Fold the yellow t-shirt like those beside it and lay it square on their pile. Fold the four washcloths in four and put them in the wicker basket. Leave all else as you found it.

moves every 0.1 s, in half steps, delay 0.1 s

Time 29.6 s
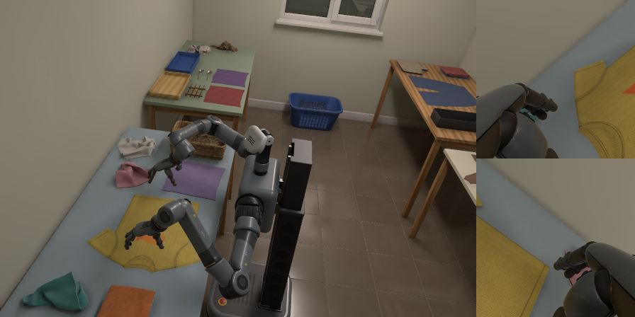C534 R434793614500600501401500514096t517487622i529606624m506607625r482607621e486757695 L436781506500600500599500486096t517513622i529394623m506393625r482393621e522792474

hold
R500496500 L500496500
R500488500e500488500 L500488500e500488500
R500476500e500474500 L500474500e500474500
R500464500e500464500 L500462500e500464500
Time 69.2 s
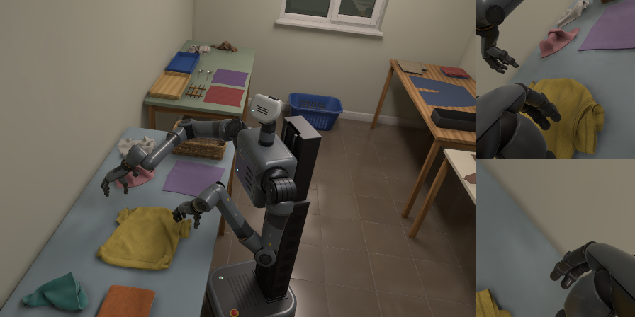C534 R386792588500600500402500480062t517508624i527586625m506586625r484586621e458752672 L472792550500600501579501438062t517492624i527414625m506414624r484414621e555803524

R506504500500504500500t500502500i500499500m500498500r500499500 L499502516500498500500t500499500i500501500m500502500r500502500e501498490
R513508498500510500500t500508500i499493500m500493500r501493500 L499504530500496500500t500494500i499507500m500507500r501507500e500498486
R520514497501514501500t500506500m500493500r501492500 L500508541500494500500t500489500i499511500m500512500r501512500e501500496
R520518497501516501500t500508499i500496499m500498499 L501512548500492500500t500495500i499507500m500506500r500505500
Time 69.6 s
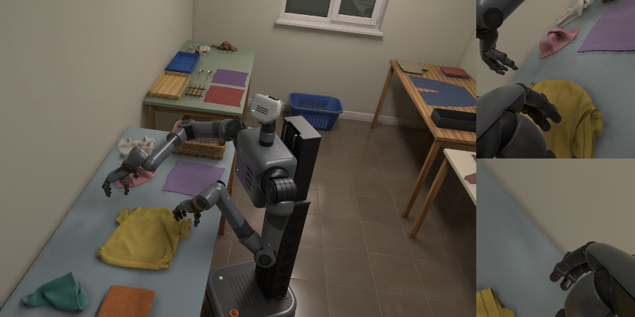C534 R388794588500600500401500487051t517513624i527580625m506580625r484581621e458753671 L472793556500600500580500440050t517487624i527420625m506421625r485421621e555803522

R520524497500518500500t500501500i500499500m500498500r500499500 L500518552500490500500t500493499i500503499r500505500
R520530499501520499500t500503500i500495500m500495500r500496500 L499522551500490500500t500500499i500503500m500502500
R517534500501522499500t500504500i500497500m500498500 L498528545500490500500t500497500m500503500
R513536498500522500500t501517498i499491499m500496499 L500532535500490500500t500491499i500506499m500504499
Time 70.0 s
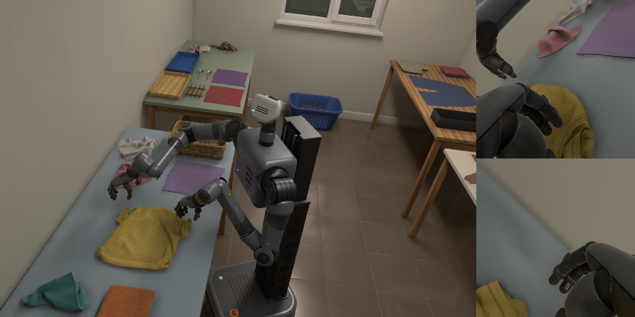C534 R392800588500600500400500501043t517517624i526576625m506577625r485576621e459757669 L472798566500600500585500447041t517482623i526425625m506425625r485425621e556803525

R510540498500518500500t499500500i500499500m500499500 L501536528500492500500t500499500i500501500m500501500
R506542500501512501500t500507499i500495500m500495500e503514491 L501540523500494500500t500496500i500503500m500502500
R503542500501508501500t500494501i500502501m500499501e503510494 L499544516500496500500t500503501i500498501m500500501
R501542501500506500500 L500544511501496501500
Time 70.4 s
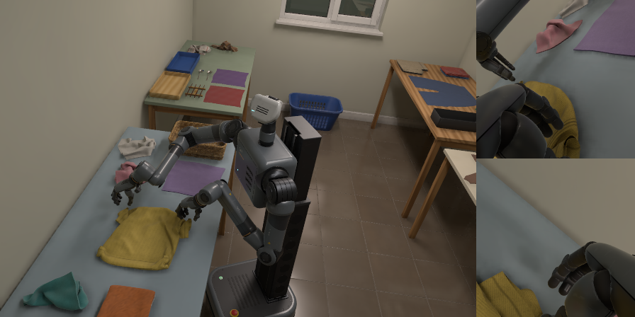C534 R394809587500600501401500512032t517524623i526572625m506573625r485575621e459760667 L472807571500600499587499451034t517478623i526428625m506427624r485426621e561803526

R501538501500504500500m500502500 L500540506t500502500i500498500m500499500
R501530501500502500500 L500532503500498500500
R501516501500502500500 L501518501
hold
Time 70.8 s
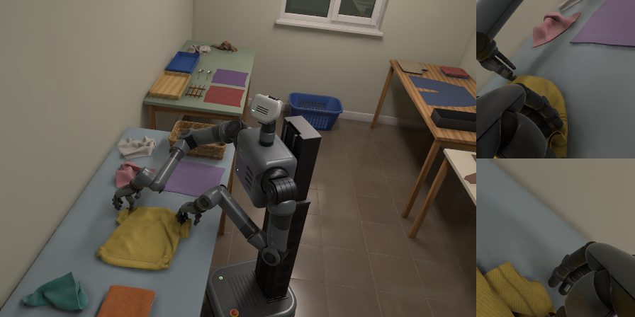C534 R394815587500600501401500514039t517519624i526574625m506575625r485575621e460763666 L472813572500600500588500452037t517480624i526426625m506426625r485426621e565803525

L500500500
hold
R500500500
R500504500
R501510501 L499502501
R503512500
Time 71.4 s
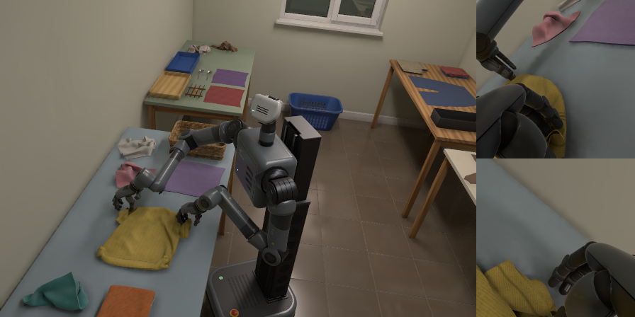C534 R394816588500600501401500514039t517519624i526574625m506575625r485575621e460763666 L472814572500600500588500452037t517480623i526426625m506426625r485426621e565803525

R503510500 L500502500
hold
hold
L500500500
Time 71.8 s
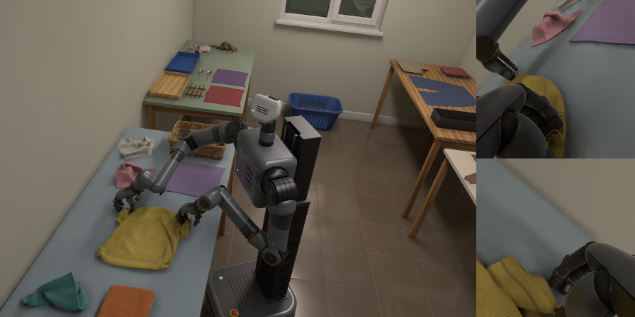C534 R394818588500600501401500514039t517519624i526574625m506575625r485575621e461764666 L472814572500600500588500452037t517480623i526426625m506426625r485426621e565803525

hold
Rt500504500i500496500m500497500r500497500 Lt500497500i500503500m500503500r500503500
Rt500506500i499493500m500495500r500494500 Lt500495500i500505500m500505500r500505500
Rm500495500 Lt500495500i500505500m500505500r500505500
Rt500505500i499493500m500495500r501494500 Lt500496500i500505500m500505500r500505500
Rt500504500i499493500m500495500r501494500 Lt500496500i500505500m500505500r500505500
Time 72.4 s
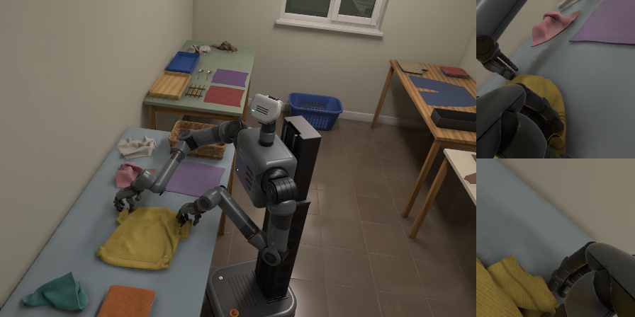C534 R394818588500600501401500514026t517525624i525567625m506569625r485569621e461764666 L472814572500600500588500452026t517475623i525432625m506432625r485431621e565803525

Rt500504500i499493500m500494500r501494500 Lt500496500i500505500m500505500r500505500
Rt500504500i499493500m500494500r501494500 Lt500496500i499505500m500505500r500505500
Rt500505500i499493500m500494500r501494500 Lt500496500i499505500m500505500r500505500
Rt500505500i499493500m500494500r501494500 Lt500496500i499506500m500505500r500505500
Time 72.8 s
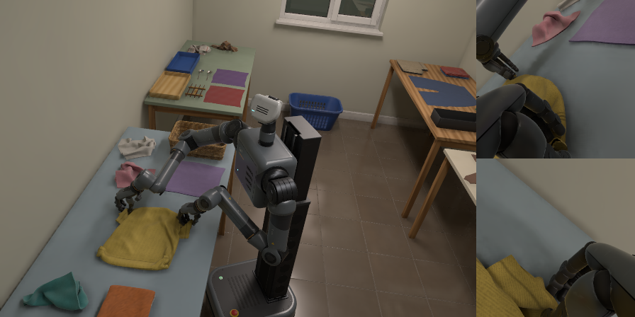C534 R394818588500600501401500514013t517530624i524558626m506562625r486561621e461764666 L472814572500600500588500452015t517470624i525438625m506438625r486438621e565803525

Rt500505500i499492499m500494500r501494500 Lt500496500i499506500m500505500r500505500
Rt500506500i499492499m500494500r501494499 Lt500496500i499506500m500505500r500505500
Rt500506500m500494500r501494499 Lt500496500i499506500m500505500r500505500
Rt500507500i500495499m500494500r501494500 Lt500495500i499506500m500505500r500505500
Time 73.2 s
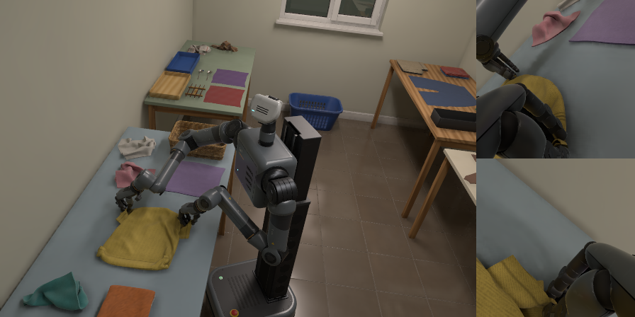C534 R394818588500600501401500514002t517534625i524551625m506555625r487553621e461764666 L472814572500600500588500452004t517465624i524445625m506445625r487444621e565803525

Rt500503499i500498499m500494499 Lt500495500i499507499m500505500r500505500
Rt500506498i500497499m500498499r500496500 Lt500495500m500506500r500506500
Rt501517494i499490496m500496497 Lt500493499m500506499r500506500
Rt503528489i499484493m500493496 Lt500491497i499507498m500503498
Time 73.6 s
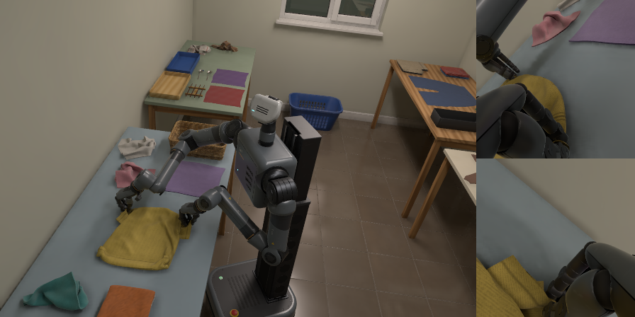C534 R394818588500600501401500514000t516536624i524551625m506552625r487548621e461764666 L472814572500600500588500452000t517464625i524448625m506449626r487451621e565803525

Rt505535485i498480491m500491495 Lt502479492i499514494m500506496
Rt505533485 Lt504469486i498520491m500509494
Lt505466485i498520491m500510495
hold
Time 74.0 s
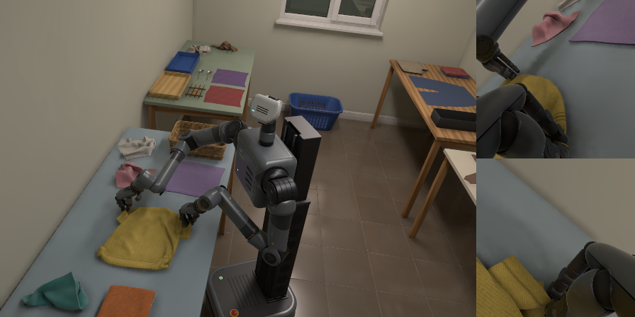C534 R394818588500600501401500514000t515539624i524551625m506551624r487548621e461764666 L472814572500600500588500452000t516463624i524449625m506450625r487453621e565803525

Lt505467485
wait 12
R497492500500498500500 L501492501500504500500
R494482500500494500500 L504484501500508500500
R490472502499492501500 L507478501500512500500
R486468503499490501500 L509476503501516501500
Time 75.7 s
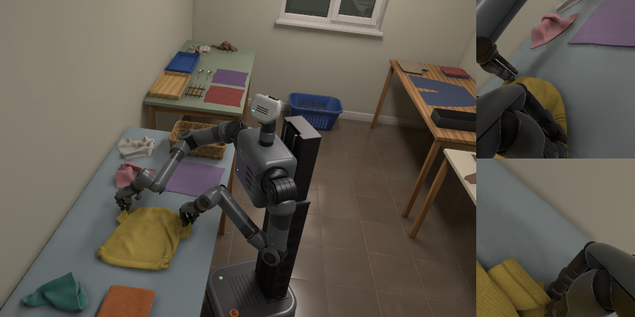C534 R394815588500600501401500511000t515539624i524551625m506551624r487548621e460763667 L472812573500600500586500449000t515463624i524450625m506449625r487453621e563803524

R483470503500488500500 L510476504501520501500
R480474503499486499500 L513480504500522500500
R476476505499482499500 L516482504500526500500
R475476506500480500500 L519484507501528499500e488498492
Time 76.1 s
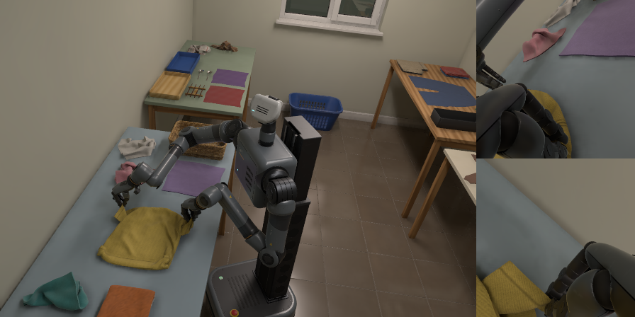C534 R390809588500600500400500502000t515539624i524551625m506551624r487548621e459759669 L475807573499600500577501436000t515463624i524450625m506449625r487453621e561803521

R472478506500480500500 L520486508501530499500e490498493
R471482508500480500500 L520488508500530500500
R472488506500480500500 L520492505500528500500
R473490508499482501500 L519494507500524500500
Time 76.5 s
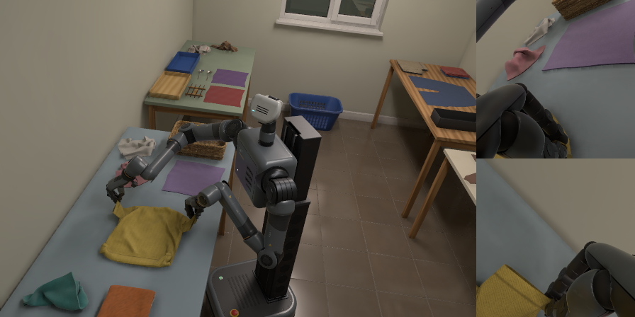C534 R384805590500600500401500486000t515539624i524550625m506551624r487548621e458755670 L479804575500600500561500421000t515462624i524450625m506449625r487453621e559802519

R476492508499486501500 L517496505500520500500
R480496506500490500500 L514498505500516500500
R490500502500494500500 L509498503
R497500500
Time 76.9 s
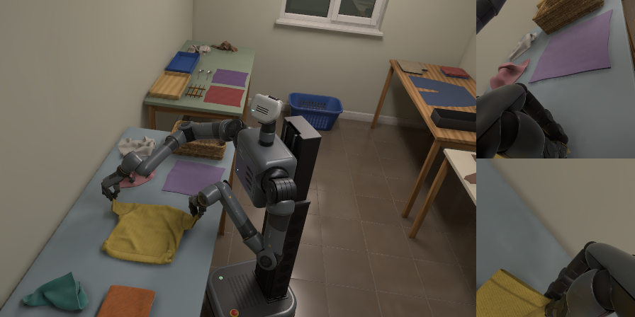C534 R379804591500600500403500477000t515539624i524550625m506551624r487548621e458754670 L482804576500600500550500413000t515462624i524450625m506449625r487453621e559801517

R500500500
hold
hold
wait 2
R493502502500496500500 L506502500500508500500
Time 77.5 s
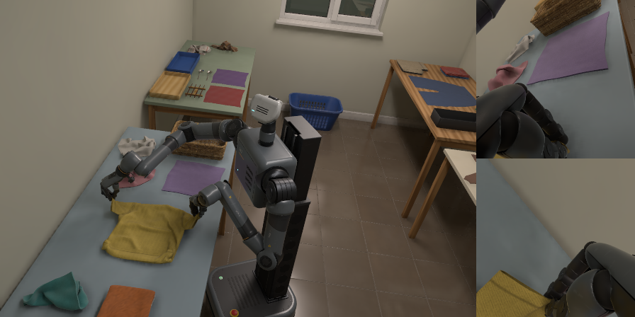C534 R378804591499600500403499476000t515539624i524550625m506551624r487548621e458754670 L482803576500600500550501413000t515462624i524450625m506449625r487453621e559801518

R484504502500490500500e496490499 L511504503500516500500
R477504503499484499500 L516506501500522500500
R473504505499482499500 L518506501500524500500
R470506505500482500500 L520506502499526499500
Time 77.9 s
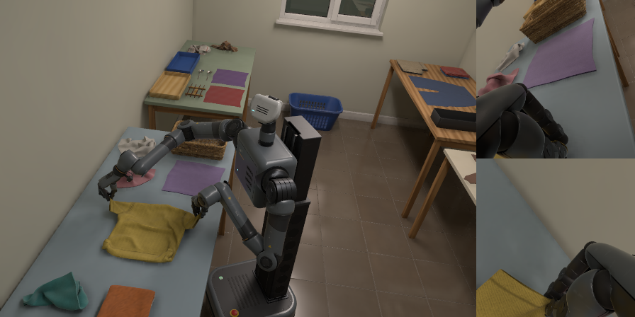C534 R374805592500600500406500466000t515539624i524550625m506551624r487548621e457752670 L486805576500600500537500407000t515462624i524450625m506449625r487453621e559801515

R472506504500482500500 L521506504499526499500
R475506504500484500500 L518506501500522500500
R482504505500488500500 L513504501501516499500e503500500
R490500502 L507502501501510499500
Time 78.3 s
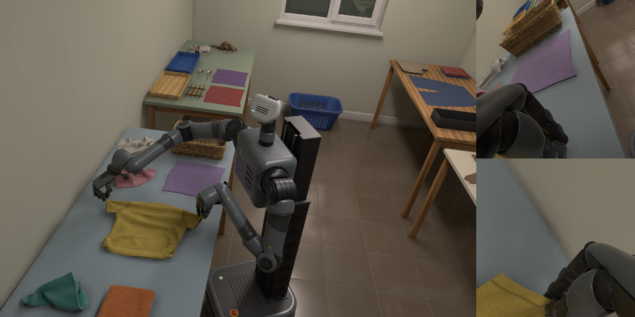C534 R369806592500600500410500456000t515539624i524550625m506551624r487548621e456752667 L489806577500600500521500402000t515462624i524450625m506449625r487453621e558800514

hold
hold
R500500500 L501500499
hold
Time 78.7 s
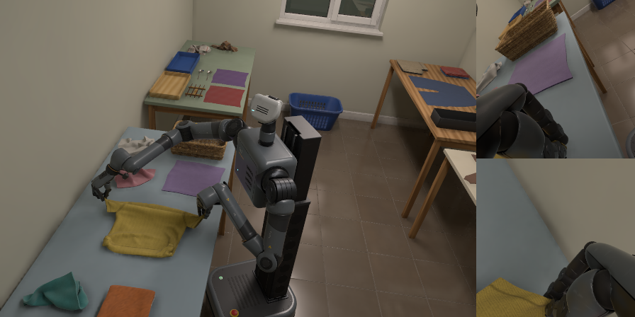C534 R368806592500600500411500455000t515539624i524550625m506551624r487548621e455751667 L490806577501600500520500402000t515462624i524450625m506449625r487453621e558800514

hold
hold
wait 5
R500500500 L500502500
R500508500 L500508500
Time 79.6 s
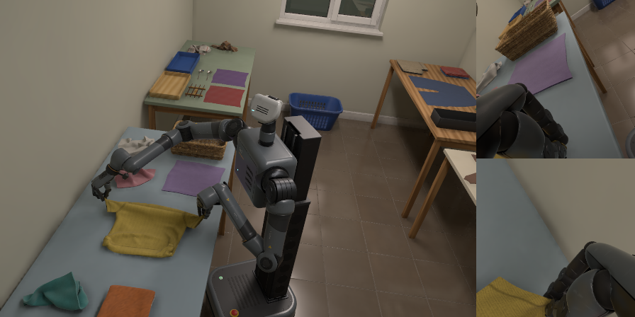C534 R368806593500600500410500455000t515539624i524550625m506551624r487548621e455752667 L490806577501600500520500402000t515462624i524450625m506449625r487453621e558800514

R501516499 L503516500
R501524499500498500500 L504524498
R500526497 L503528497499498501500
R501528496 L503530497
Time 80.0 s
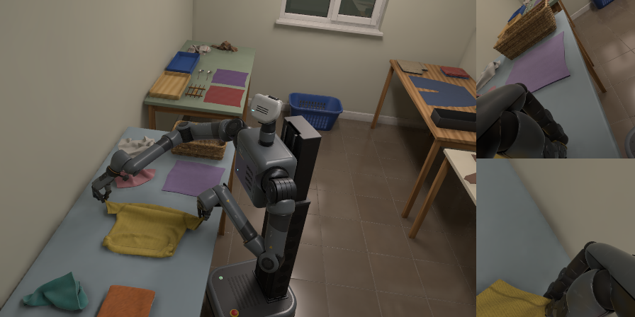C534 R368810592500600500411500455000t515539624i524550625m506551624r487548621e456753666 L490810576501600500520500402000t515462624i524450625m506449625r487453621e561800513

R501528496 L503530497
R501524499 L503526497
R501518499 L503520497
R500510500
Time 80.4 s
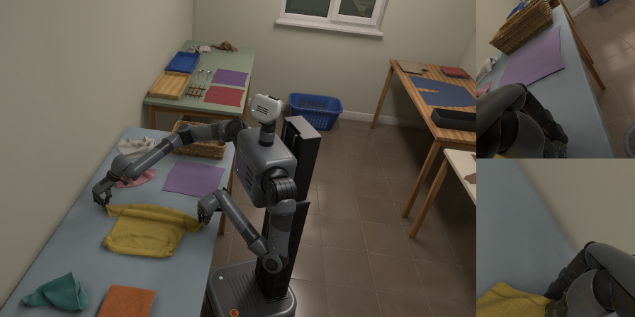C534 R369815592500600500411500455000t515539624i524550625m506551624r487548621e456756664 L490816576500600500521500402000t515462624i524450625m506449625r487453621e565799512

hold
L500500500
hold
Rt506531486 Lt506469486r500499500
R499498499t504520491i499490495m500498497r500506501 L503498500t505479491i499510495m500503497r499494500
R496498499t503500498i501507500m500510500r499514501 Lt503499498i501493500m500490499r499483502
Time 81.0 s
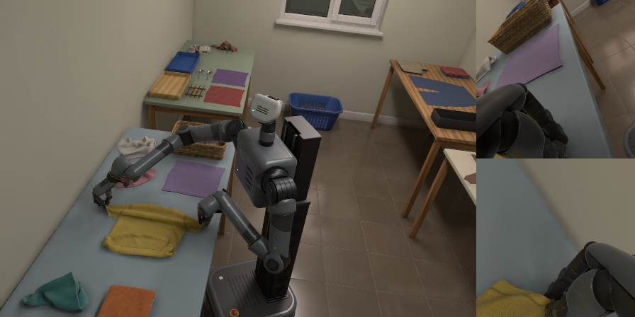C534 R368816591500600500411500455000t515539624i524551625m506552624r487549621e456756664 L491817576500600500521500402000t515462624i524449625m506449625r487451621e565799512

R496494499t502485500i502517501m500517501r498523502 L504496498t502514500i502483501m500483500r498483500
R496492499501500501500t502482500i502519499m500513500r498517500 L504494498t502517501i502481500m500485500r498483500
R496490499t501484501i501515499m500510500r499509499 L504492498t501516501i501485499m500488500r499490499
R499488499t500494500i501506499 L504490498t500506500i501494499m500495500
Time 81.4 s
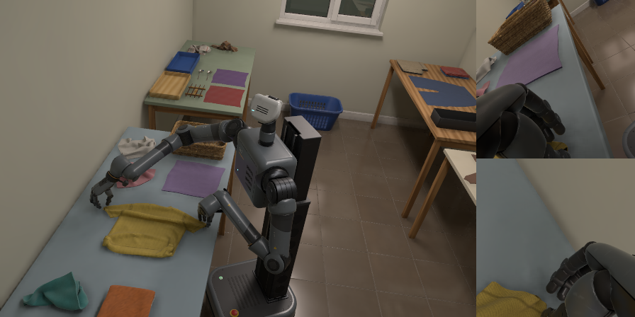C534 R367815591500600500411500455029t517524623i526570624m506568624r485570622e456755664 L492816575500600500521500402029t517476624i526430625m506431625r485431622e565799512

R499486499r500501499 L503486500i500499500m500498500
R497486500 L501486499
R499488501 L500486500
R499488501 L500488500
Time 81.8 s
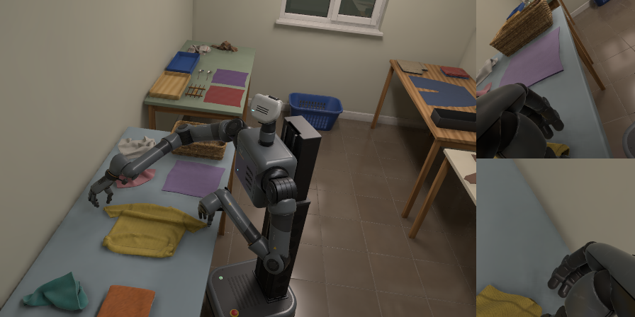C534 R367812591500600501411500455032t517522623i526571624m506571624r485571621e455754664 L492813575500600499521500402032t517478624i526429625m506429625r485429621e564799511

R500490500 L500490500
R500492500 L501492499e499504507
hold
hold
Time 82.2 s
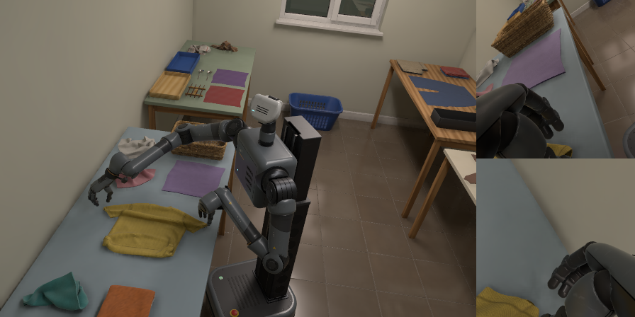C534 R367811591500600500411500455032t517522623i526571624m506571624r485571621e455754664 L492811575500600500521500402032t517478624i526429625m506429625r485429621e564800512

hold
R504486496t500506500i500496500m500495500r500495500 L488490489t500494500i499506500m500506500r501506500
R510472490500498500500t500511500i499490500m500489500r501490500 L477478475503502500500t500489500m500511500r501511500
R515462481500496500500t500502500i500497500m500499500r500495500 L467470466t500495500i499506500m500505500r501506500
